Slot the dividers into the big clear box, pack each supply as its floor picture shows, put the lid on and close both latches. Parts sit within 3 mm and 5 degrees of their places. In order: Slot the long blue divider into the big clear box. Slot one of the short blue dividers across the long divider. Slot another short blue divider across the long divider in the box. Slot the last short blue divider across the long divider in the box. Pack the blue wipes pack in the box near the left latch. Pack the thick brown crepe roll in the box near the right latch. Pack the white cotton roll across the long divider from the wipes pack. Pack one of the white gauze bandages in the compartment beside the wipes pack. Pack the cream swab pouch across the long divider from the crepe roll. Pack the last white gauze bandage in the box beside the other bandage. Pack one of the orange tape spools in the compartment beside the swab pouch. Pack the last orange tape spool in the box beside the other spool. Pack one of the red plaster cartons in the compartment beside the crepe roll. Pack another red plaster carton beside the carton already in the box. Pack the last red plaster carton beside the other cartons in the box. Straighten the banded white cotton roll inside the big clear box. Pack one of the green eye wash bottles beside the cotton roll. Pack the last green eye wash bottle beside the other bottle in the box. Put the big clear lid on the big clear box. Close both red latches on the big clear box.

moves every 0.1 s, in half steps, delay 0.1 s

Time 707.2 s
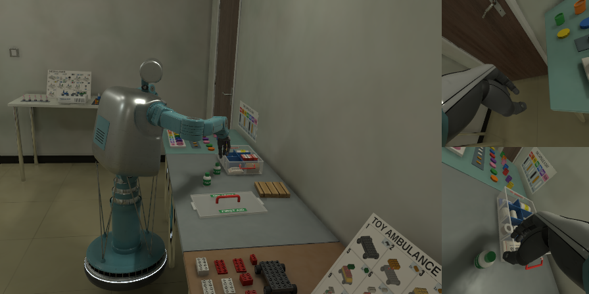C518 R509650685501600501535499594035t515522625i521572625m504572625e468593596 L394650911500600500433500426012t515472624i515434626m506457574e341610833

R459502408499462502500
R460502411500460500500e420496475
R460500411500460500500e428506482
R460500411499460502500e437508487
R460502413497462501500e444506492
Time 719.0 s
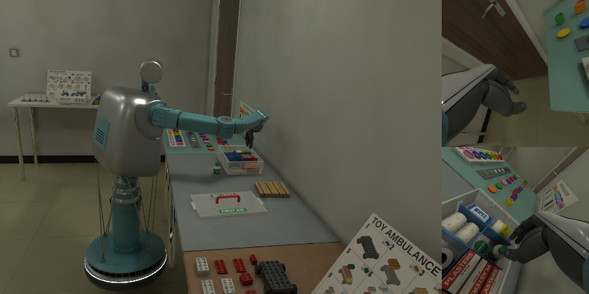C518 R550650738500600501487499599024t515527625i521566626m504567625e510607659 L394650911500600500433500426012t515472624i515434626m506457574e341610833

R491504514502540501500
R493504515502540501500e499488478
R493504515500538500500
R493502515500538500500
R491502514500540500500
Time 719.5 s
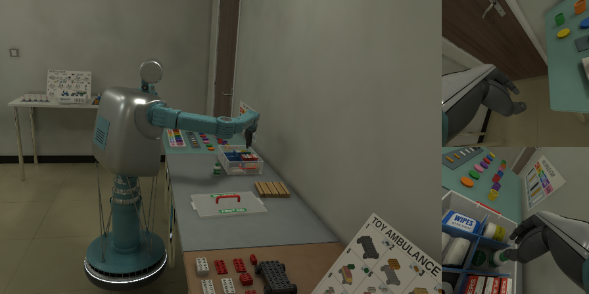C518 R547651742500600501526499597024t515527625i521566626m504567625e510604654 L394650911500600500433500426012t515472624i515434626m506457574e341610833

R491502514500540500500
R493502515500540500500
R493504515500538500500
R493504515500538500500
R491504514502540501500
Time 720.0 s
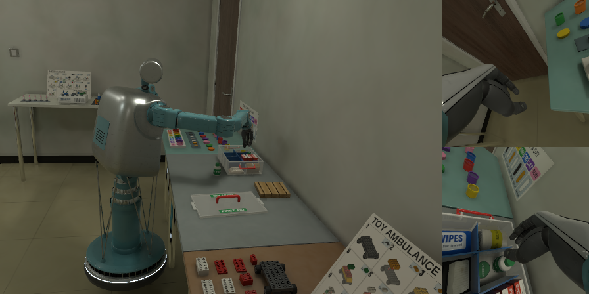C518 R546652745501600500555499583024t515527625i521566626m504567625e510603656 L394650911500600500433500426012t515472624i515434626m506457574e341610833

R491502514502540501500
R493504515499540502500
R493504515499538502500
R493502515500538500500e502494532
R491502514500540500500e501494536
